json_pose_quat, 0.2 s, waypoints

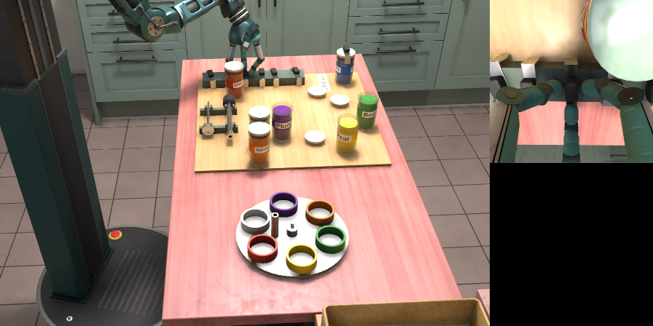R 389 333 56, 0 -1 -100, -97 24 0, 29, tips 0 -23 153, 20 12 153, -20 11 153. Base. Camera 757 -1255 962, -18 77 -61, 98 22 -2
{"arm": {"position": [0.389, 0.333, 0.056], "rotation": [0.003, 0.615, -0.788, 0.001], "gripper": 0.029, "thumb": [0.000, -0.023, 0.153], "index": [0.020, 0.012, 0.153], "middle": [-0.020, 0.011, 0.153]}, "base": [0.000, 0.000, 0.000]}

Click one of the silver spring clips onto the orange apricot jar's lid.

{"arm": {"position": [0.389, 0.333, 0.054], "rotation": [0.002, 0.615, -0.788, 0.001], "index": [0.020, 0.011, 0.153], "middle": [-0.019, 0.011, 0.153]}}
